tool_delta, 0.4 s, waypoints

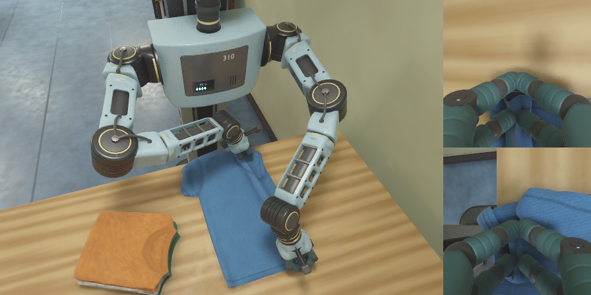R 93 723 535, 35 90 27, 29 17 -94, 0, tips 19 -3 131, 19 6 132, -19 7 132, -19 -8 133. L 230 731 157, 41 87 -26, -90 34 -29, 0, tips 19 4 131, 19 -5 133, -19 -8 129, -19 7 128. Base. Camera 1567, 1 80 60, 100 -1 0

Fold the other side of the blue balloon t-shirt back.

R526493483495503497501t500527481i500459466m500458466r500544465 L503492491t500473481i500541465m500533477r500469478 B500500500
